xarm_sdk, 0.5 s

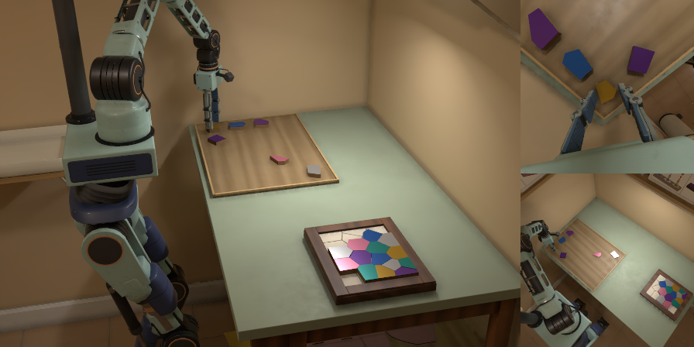R 307 491 50, 0 1 -100, -49 -87 -1, 50. Base. Camera 89 -1541 907, 16 87 -47, 98 -20 -3
arm.set_servo_cartesian([307.1, 490.5, 49.6, -179.6, 0.1, -29.2])
arm.set_gripper_position(310)
base.move(0.0, 0.0, 0.0)

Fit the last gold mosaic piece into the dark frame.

arm.set_servo_cartesian([307.6, 491.2, 38.0, -179.5, 0.1, -29.2])
arm.set_gripper_position(301)
base.move(0.2, 0.1, 0.0)
